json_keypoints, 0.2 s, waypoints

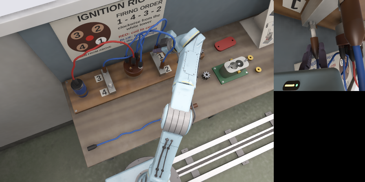R 620 -246 117, 45 54 -71, -77 64 0, 18. Base. Camera 190 44 939, 31 -15 -94, -38 -92 2
{"arm": {"points": [565.1, -310.8, 202.5, 634.3, -258.4, 117.4, 605.0, -233.9, 117.3]}, "base": [0.0, 0.0, 0.000]}

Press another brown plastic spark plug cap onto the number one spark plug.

{"arm": {"points": [565.3, -311.3, 188.8, 627.1, -253.2, 103.4, 611.8, -240.3, 103.3]}}
